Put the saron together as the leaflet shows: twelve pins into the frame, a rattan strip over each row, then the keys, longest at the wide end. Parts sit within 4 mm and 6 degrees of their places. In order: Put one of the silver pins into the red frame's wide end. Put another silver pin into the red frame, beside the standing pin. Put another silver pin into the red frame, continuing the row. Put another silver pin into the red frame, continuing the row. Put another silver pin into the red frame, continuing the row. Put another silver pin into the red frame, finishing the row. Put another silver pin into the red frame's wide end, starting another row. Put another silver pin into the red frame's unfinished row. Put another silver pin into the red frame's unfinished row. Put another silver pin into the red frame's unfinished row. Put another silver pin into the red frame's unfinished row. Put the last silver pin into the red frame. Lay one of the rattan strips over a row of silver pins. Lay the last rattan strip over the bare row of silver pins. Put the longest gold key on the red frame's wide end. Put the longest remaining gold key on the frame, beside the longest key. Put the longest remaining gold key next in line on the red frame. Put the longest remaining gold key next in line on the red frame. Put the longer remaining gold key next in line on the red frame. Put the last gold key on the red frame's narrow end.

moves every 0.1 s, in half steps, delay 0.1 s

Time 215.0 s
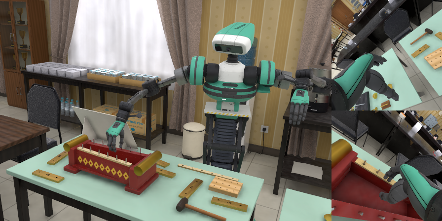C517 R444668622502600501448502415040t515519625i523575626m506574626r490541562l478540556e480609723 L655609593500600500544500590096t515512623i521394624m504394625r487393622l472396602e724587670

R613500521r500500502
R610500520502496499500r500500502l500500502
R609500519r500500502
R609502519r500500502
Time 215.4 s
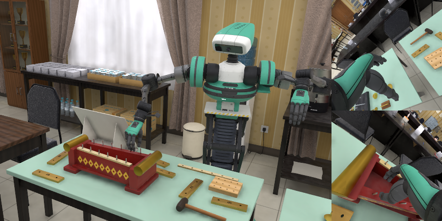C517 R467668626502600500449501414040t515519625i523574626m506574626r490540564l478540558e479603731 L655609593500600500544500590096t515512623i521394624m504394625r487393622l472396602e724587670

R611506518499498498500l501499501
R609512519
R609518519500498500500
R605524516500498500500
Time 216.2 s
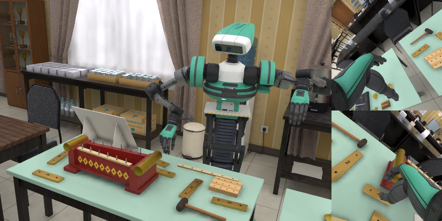C517 R513677633501600500452501412040t515519625i523574626m506574625r490540566l479539560e487621732 L655610593500600500544500590096t515512623i521394624m504394625r487393622l472396602e724587670

R601540517500498500500
R601540517
R601540517500498500500e556552488
R602540516500498500500
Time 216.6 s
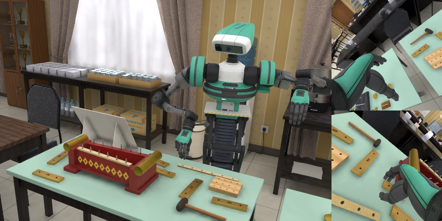C517 R535685637501600500453501412040t515519625i523574626m506574625r490540566l479539560e499635730 L655609593500600500544500590096t515512623i521394624m504394625r487393622l472396602e724587670

R600540515
R595538516500498500500
R582536514
R556536510
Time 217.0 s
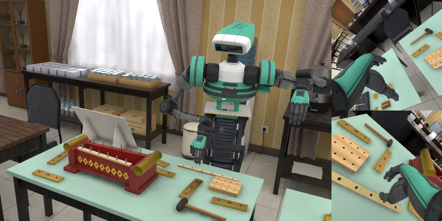C517 R556694640500600500454500411040t515519625i523574626m506574625r490540566l479539560e512645728 L655610593500600500544500590096t515512623i521394624m504394625r487393622l472396602e724587670

R527534504
R508522502
hold
hold
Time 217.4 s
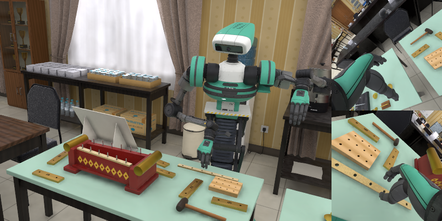C517 R564701641500600500455500411040t515519625i523574626m506574625r490540566l479539560e518648728 L655609593500600500544500590096t515512623i521394624m504394625r487393622l472396602e724587670

hold
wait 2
R500504500
R500508500
R502510499
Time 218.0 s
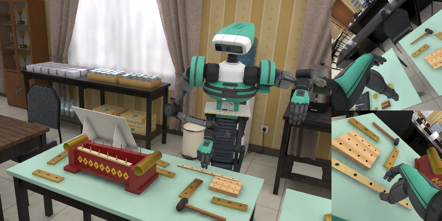C517 R564701641500600500455500411040t515519625i523574626m506574625r490540566l479539560e518648728 L655609593500600500544500590096t515512623i521394624m504394625r487393622l472396602e724587670

R502508499
R502508499
R502510499e497498495
R502510499498498501500
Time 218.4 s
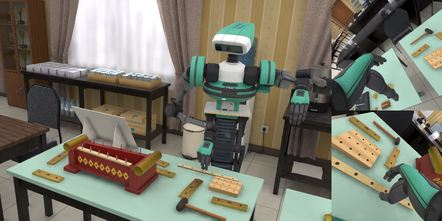C517 R564703641500600500455501411040t515519625i523574626m506574625r490540566l479539560e519649728 L655609593500600500544500590096t515512623i521394624m504394625r487393622l472396602e724587670

R499508498
R500510500
R500510500
R501510502
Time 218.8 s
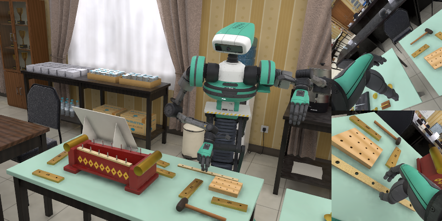C517 R564705641500600500456500410040t515519625i523574626m506574625r490540566l479539560e518648727 L655609593500600500544500590096t515512623i521394624m504394625r487393622l472396602e724587670

R501508502
R500510500
R500510500
R500510500
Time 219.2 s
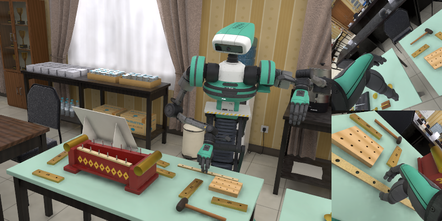C517 R565707641500600500456500410040t515519625i523574626m506574625r490540566l479539560e519648727 L655609593500600500544500590096t515512623i521394624m504394625r487393622l472396602e724587670

R502510499
R500508500
R500506500
R500506500
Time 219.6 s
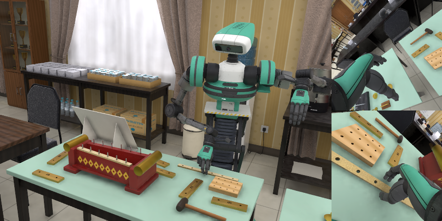C517 R565710641500600500456500410040t515519625i523574626m506574625r490540566l479539560e519649727 L655609593500600500544500590096t515512623i521394624m504394625r487393622l472396602e724587670

R500506500
R500506500
R500506500
R500500500
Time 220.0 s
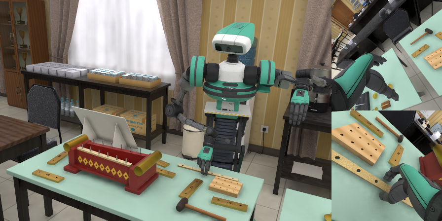C517 R565711641500600500456500410040t515519625i523574626m506574625r490540566l479539560e520649727 L655609593500600500544500590096t515512623i521394624m504394625r487393622l472396602e724587670

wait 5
Rt500501500i500498500m500499500
Rt500506500i500494500m500495500
Ri500494500
Ri500493500m500495500
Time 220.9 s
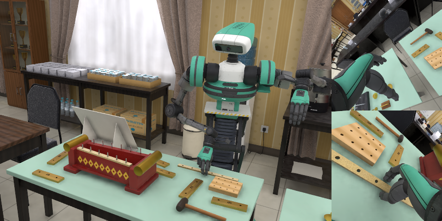C517 R565711641500600500456500410035t515521625i523571626m506571625r490540566l479539560e520649727 L655609593500600500544500590096t515512623i521394624m504394625r487393622l472396602e724587670

Rt500505500i500493500m500495500
Rt500505500i500493500m500495500
Rt500505500i500493500m500495500
Rt500506500m500495500
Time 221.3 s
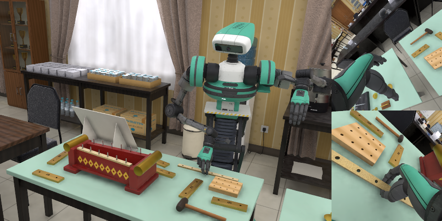C517 R565711641500600500456500410023t515526625i523563626m506565626r490540566l479539560e520649727 L655609593500600500544500590096t515512623i521394624m504394625r487393622l472396602e724587670

Rt500501499i500498499m500495500
Ri500499499m500494500
Rt500509498i500493498m500498499
Rt501517497i499491498m500497498r500500497l500501498
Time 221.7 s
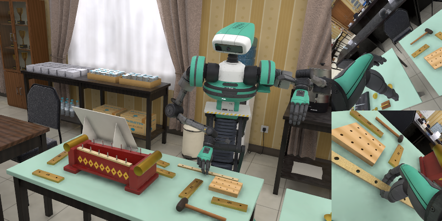C517 R565711641500600500456500410022t515525625i524561626m506561626r490540566l479539560e520649727 L655609593500600500544500590096t515512623i521394624m504394625r487393622l472396602e724587670

Rt502523494i498489497m500494496l501500497
Rr500500497
Ri498488496m500492497r500500497l501500498
Rr500500497l500500498
Rm499492497r500500497l500500498
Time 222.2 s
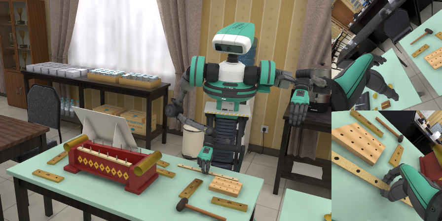C517 R565711641500600500456500410019t515528625i524561626m506562625r490540563l479539556e520649727 L655609593500600500544500590096t515512623i521394624m504394625r487393622l472396602e724587670

R500500500r500500497l500500498
R500488500
R498472501r500501497l500501498
R488454496
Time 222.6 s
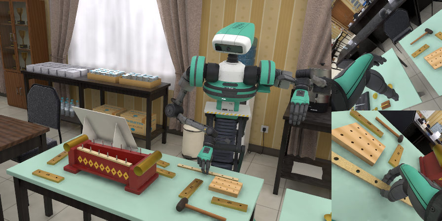C517 R565710641500600500456500410019t515528625i524561626m506562625r491540559l479539554e520649727 L655609593500600500544500590096t515512623i521394624m504394625r487393622l472396602e724587670

R475442490
R456434478r499501499l500501499
R440432472
R429430467501498502500e449472483
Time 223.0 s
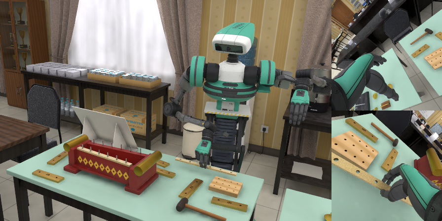C517 R559699639500600499456500410019t515528625i524561626m506562625r490541557l479541552e515647727 L655609593500600500544500590096t515512623i521394624m504394625r487393622l472396602e724587670

R426428466r500501499l500501499
R426428466
R428428468500498500500
R426430469
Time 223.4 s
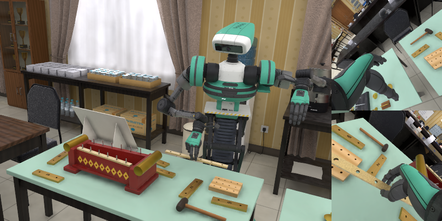C517 R544683631500600500456500410019t515528625i524561626m506562625r490542556l478542551e505641724 L655609593500600500544500590096t515512623i521394624m504394625r487393622l472396602e724587670

R423432468
R417438470
R412446473501498502500
R404458480
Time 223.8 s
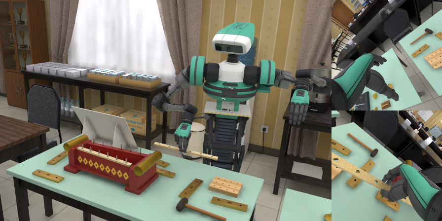C517 R528669625500600500457500410019t515528625i524561626m506562625r490542556l478542551e497633721 L655609593500600500544500590096t515512623i521394624m504394625r487393622l472396602e724587670

R400468485e457448515
R396482493e460448523
R394490496500498500500
R394498501
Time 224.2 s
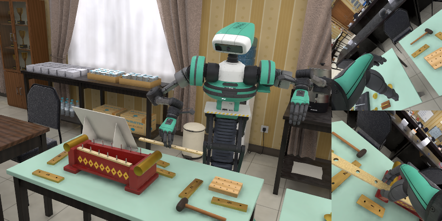C517 R506662621500600500458500409019t515528625i524561626m506562625r490542556l478542551e488623724 L655609593500600500544500590096t515512623i521394624m504394625r487393622l472396602e724587670

R392498505t504520494i498487496m500492496r500501500
R392500512
R393500518
R395500524
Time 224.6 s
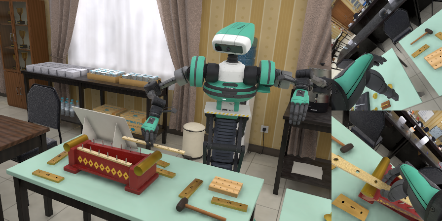C517 R483661622500600500459500409019t516527625i525561626m506561625r490543556l478542551e483614730 L655609593500600500544500590096t515512623i521394624m504394625r487393622l472396602e724587670

R396500530500498500500
R400500537
R401500542
R403502545499500503500
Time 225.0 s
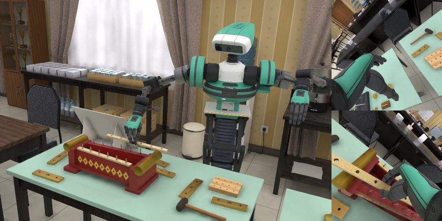C517 R461661629501600500460500408019t516527625i525561626m506561625r490543556l478542551e482608735 L655609593500600500544500590096t515512623i521394624m504394625r487393622l472396602e724587670

R403500545
R412502541501500502500
R427508534
R450518522
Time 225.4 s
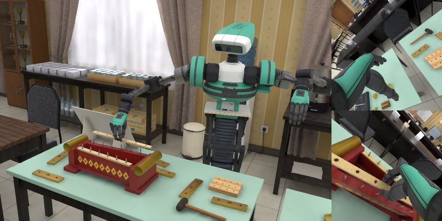C517 R441661638500600500460500408019t516527625i525561626m506561625r490543556l478542551e483609738 L655609593500600500544500590096t515512623i521394624m504394625r487393622l472396602e724587670

R474526512
R490524504
R498512501
hold
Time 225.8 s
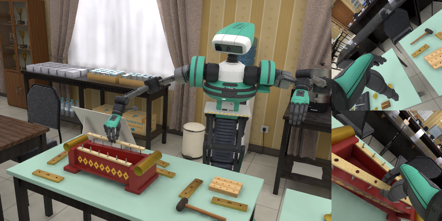C517 R434666641500600500460500408019t516527625i525561626m506561625r490543556l478542551e483610738 L655609593500600500544500590096t515512623i521394624m504394625r487393622l472396602e724587670

R503498501500498500500
hold
R500500500
hold
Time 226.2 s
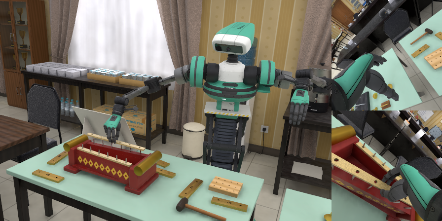C517 R434666641500600500461500408019t516527625i525561626m506561625r490543556l478542551e483610738 L655609593500600500544500590096t515512623i521394624m504394625r487393622l472396602e724587670

hold
R501500502499500498500
R504502507500502496500
R504504510500502493500
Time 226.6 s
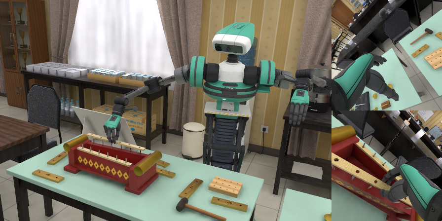C517 R434666641500600500461500408019t516527625i525561626m506561625r490543556l478542551e483610738 L655609593500600500544500590096t515512623i521394624m504394625r487393622l472396602e724587670

R503502508500500493500
R502502506498500494500
R502504506500500496500
hold
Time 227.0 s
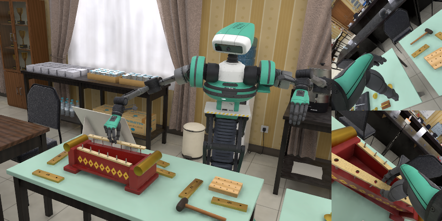C517 R435667643505600499460501408019t516527625i525561626m506561625r490543556l478542551e483611738 L655609593500600500544500590096t515512623i521394624m504394625r487393622l472396602e724587670

R501504502
R501506502i497487495m500493497
hold
R500504500
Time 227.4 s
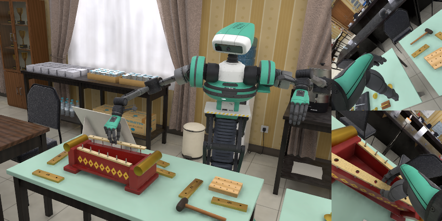C517 R435668644506600500461502408019t516527625i525561626m506561625r490543556l478542551e484611738 L655609593500600500544500590096t515512623i521394624m504394625r487393622l472396602e724587670

R502506499
R502506499
R500506500
R500508500
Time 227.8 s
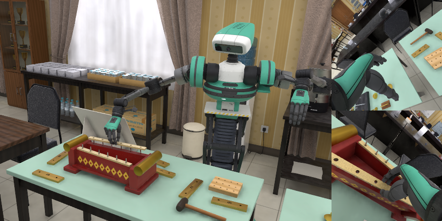C517 R435670644506600500461502408019t516527625i524560626m507561625r490543556l478542551e484612738 L655609593500600500544500590096t515512623i521394624m504394625r487393622l472396602e724587670

R500510500
R500510500
R500510500
R500510500
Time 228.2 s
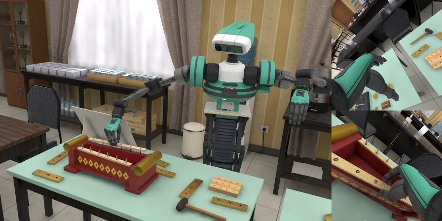C517 R435672644506600500461502408019t516527625i524560626m507561625r490543556l478542551e484612738 L655609593500600500544500590096t515512623i521394624m504394625r487393622l472396602e724587670

R500512500
R500512500
R500510500
R500510500
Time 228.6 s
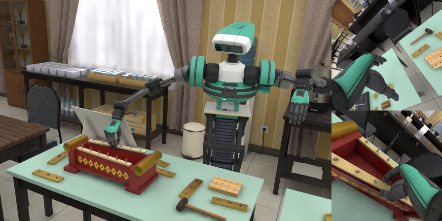C517 R435674644506600500461502408019t516527625i524560626m507561625r490543556l478542551e484613737 L655609593500600500544500590096t515512623i521394624m504394625r487393622l472396602e724587670

R500512500
R500510500
R500504500
R500502500
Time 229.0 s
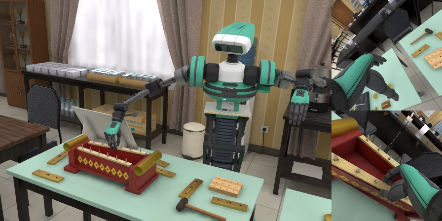C517 R435677644506600500461502408019t516527625i524560626m507561625r490543556l478542551e485614737 L655609593500600500544500590096t515512623i521394624m504394625r487393622l472396602e724587670

hold
hold
Rt503520494m499494498
Rt502510498i499494498m500497499
Rt500499500i500501500m501500500
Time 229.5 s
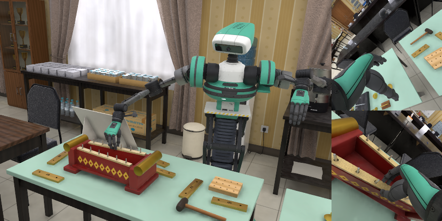C517 R435677644506600500461502408019t516527625i524560626m507561625r490543556l478542551e485614737 L655609593500600500544500590096t515512623i521394624m504394625r487393622l472396602e724587670

Rm500501500
R500496500t500499500i500501500m500502500
R501482502t500499500i500502500m500502500
R504466502t500501500i499500500m500500499
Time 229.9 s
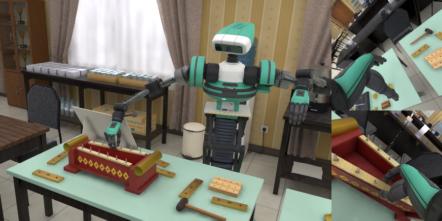C517 R435677644506600500461502408023t516525625i525563626m507563625r490543556l478542551e485614737 L655609593500600500544500590096t515512623i521394624m504394625r487393622l472396602e724587670

R516460511500502500500t500495500i499507500m500505500r500499502l500499501
R536462522500504500500t500491499i499513499m499511500r500497503l501498503
R561476537500508500500t500486499i500517499m499516500r500498506l501498506
R579492547501510502500t500484499i500517499m499518500r500500505l500500504
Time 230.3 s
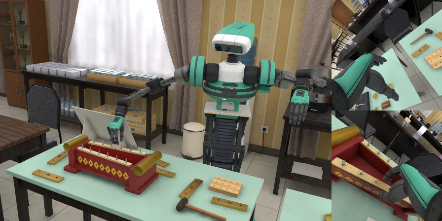C517 R441669647505600499459501409037t516519625i524572626m507571625r490541558l478540553e486613742 L655609593500600500544500590096t515512623i521394624m504394625r487393622l472396602e724587670

R587504551501510502500i500513500m500514500r500500503l500499503
R589512550501510502500t499494500r500500502l500500502
R585530548501512502500i500503500m500503500r500500502e559522560
R581546546501512502500r500500502l500500502
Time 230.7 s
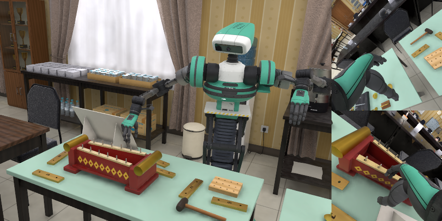C517 R459670657503600499451501413067t515506624i524587626m506587625r490541563l478540557e497618757 L655609593500600500544500590096t515512623i521394624m504394625r487393622l472396602e724587670

R576560542501510502500r500500502
R571566538501510502500
R567568535500510500500r500499501
R566570536500510500500
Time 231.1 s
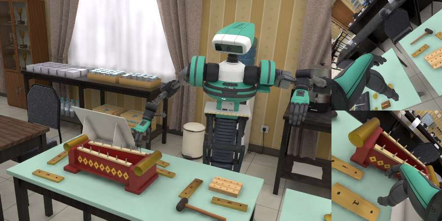C517 R475683666501600499444500417067t515506624i524587625m506587625r490541565l478539559e510624767 L655609593500600500544500590096t515512623i521394624m504394625r487393622l472396602e724587670

R561568532501510502500
R550560527501508502500
R531548516
R514540508500502500500
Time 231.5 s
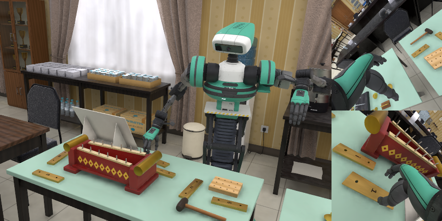C517 R487697673500600499439500421067t515506624i524587625m506587625r490540566l478539559e526629771 L655609593500600500544500590096t515512623i521394624m504394625r487393622l472396602e724587670

R504522502
hold
R500500500
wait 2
R500504500
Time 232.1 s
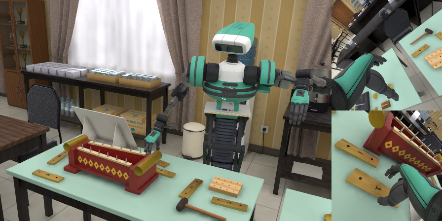C517 R488701673500600499439500421067t515506624i524587625m506587625r490540566l478539559e529631771 L655609593500600500544500590096t515512623i521394624m504394625r487393622l472396602e724587670

R500508500
R502508499
R503508501
R503510501
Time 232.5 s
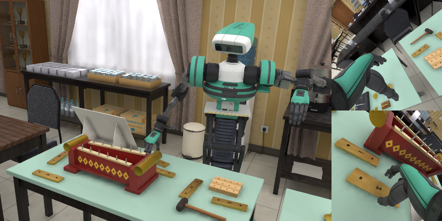C517 R488702673500600499439500421067t515506624i524587625m506587625r490540566l478539559e529632770 L655609593500600500544500590096t515512623i521394624m504394625r487393622l472396602e724587670

R503510501
R503508501501498502500
R501510502
R500510500
